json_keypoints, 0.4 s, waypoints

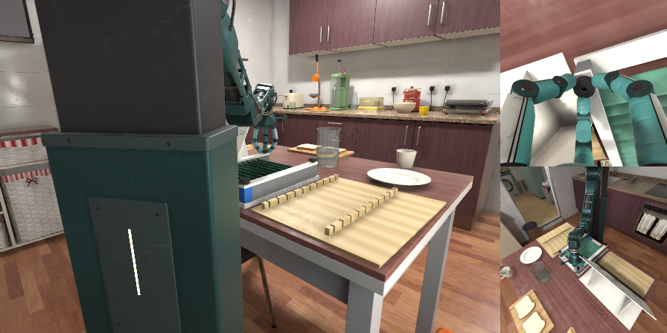R 673 2 87, 6 3 -100, -98 -17 -7, 24, tips 0 -20 152, 18 10 152, -18 11 153. Base. Camera -450 -238 322, 93 25 -26, 26 -97 -2
{"arm": {"points": [665.8, -1.4, 206.9, 694.9, 5.8, 88.6, 651.5, -1.6, 85.7], "thumb": [0.0, -19.6, 152.0], "index": [17.6, 10.2, 152.1], "middle": [-18.2, 10.5, 153.1]}, "base": [0.0, 0.0, 0.000]}

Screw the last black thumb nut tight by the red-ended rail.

{"arm": {"points": [666.1, -1.3, 207.1, 698.2, 6.3, 89.0, 648.8, -1.7, 85.8], "thumb": [0.0, -23.1, 151.9], "index": [20.6, 11.7, 152.2], "middle": [-20.4, 12.2, 152.3]}, "base": [0.1, 0.0, 0.000]}
